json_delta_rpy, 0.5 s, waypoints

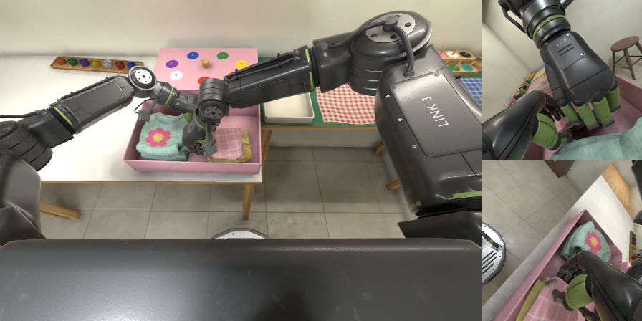R 399 105 50, 11 -26 -96, 0 96 -27, 23, tips 15 28 125, 21 66 126, 4 66 125, -12 67 122, -27 69 110. L 481 110 51, -7 -26 -96, -1 96 -26, 25, tips 15 -27 125, 21 -66 125, 4 -67 125, -13 -67 122, -27 -69 109. Base. Head 0 62. Camera 88 2 564, 47 0 -88, 0 -100 0

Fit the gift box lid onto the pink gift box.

{"right": {"position": {"x": -1.0, "y": 6.2, "z": 58.2}, "rotation": {"roll": 5.9, "pitch": -0.3, "yaw": -0.4}, "grip": 0.25, "thumb": {"thumb_x": 0.0, "thumb_y": -1.0, "thumb_z": 0.0}, "index": {"index_x": 0.0, "index_y": 0.2, "index_z": 0.0}, "middle": {"middle_x": 0.0, "middle_y": 0.2, "middle_z": 0.7}, "ring": {"ring_x": 0.0, "ring_y": 1.0, "ring_z": 0.0}, "little": {"little_x": 0.0, "little_y": 1.0, "little_z": 0.0}}, "left": {"position": {"x": 12.0, "y": 10.6, "z": 58.1}, "rotation": {"roll": 6.0, "pitch": -0.3, "yaw": -0.3}, "thumb": {"thumb_x": -0.1, "thumb_y": -0.1, "thumb_z": -0.5}, "index": {"index_x": 0.1, "index_y": -0.2, "index_z": 0.1}, "middle": {"middle_x": 0.1, "middle_y": -0.6, "middle_z": 0.0}, "ring": {"ring_x": 0.2, "ring_y": -0.4, "ring_z": 0.1}, "little": {"little_x": -0.4, "little_y": 0.8, "little_z": 0.8}}}
